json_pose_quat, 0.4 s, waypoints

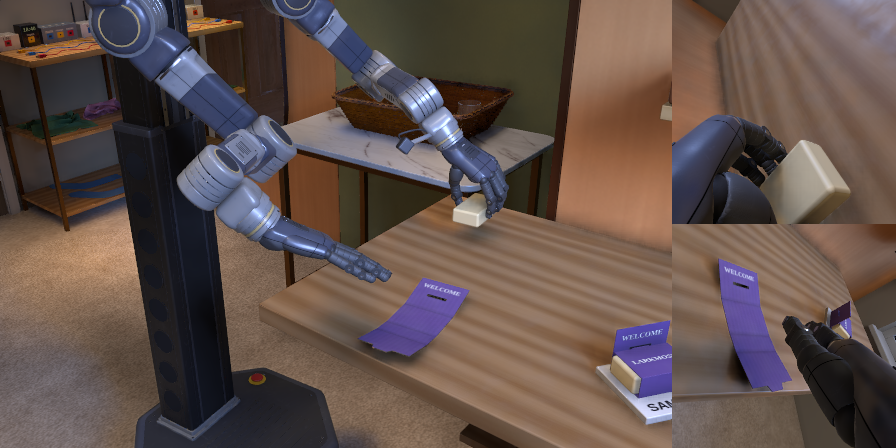R 476 -274 99, 19 -6 -98, 69 72 9, 30, tips 55 104 75, 27 143 97, 4 154 102, -18 145 97, -40 122 87. L 514 221 67, 3 24 -97, -99 13 0, 51, tips 16 -12 125, 21 -79 125, 4 -78 126, -13 -77 121, -28 -74 109. Base. Camera 993 -976 624, -51 75 -42, 83 55 -3
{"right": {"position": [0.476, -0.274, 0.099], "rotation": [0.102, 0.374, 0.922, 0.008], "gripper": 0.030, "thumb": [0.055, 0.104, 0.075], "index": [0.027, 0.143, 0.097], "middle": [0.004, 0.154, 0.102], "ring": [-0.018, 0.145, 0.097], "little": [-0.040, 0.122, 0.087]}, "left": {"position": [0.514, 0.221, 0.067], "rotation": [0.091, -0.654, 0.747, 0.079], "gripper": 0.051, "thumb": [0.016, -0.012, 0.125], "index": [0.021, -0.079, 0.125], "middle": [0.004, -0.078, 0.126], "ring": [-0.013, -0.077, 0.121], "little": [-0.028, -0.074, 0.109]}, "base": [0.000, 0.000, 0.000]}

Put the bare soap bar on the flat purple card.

{"right": {"position": [0.476, -0.288, 0.077], "little": [-0.040, 0.124, 0.084]}, "left": {"position": [0.522, 0.152, 0.067], "rotation": [0.102, -0.533, 0.837, 0.065], "gripper": 0.036, "thumb": [0.017, -0.043, 0.118], "index": [0.021, -0.062, 0.123], "middle": [0.005, -0.068, 0.123], "ring": [-0.012, -0.074, 0.121]}}
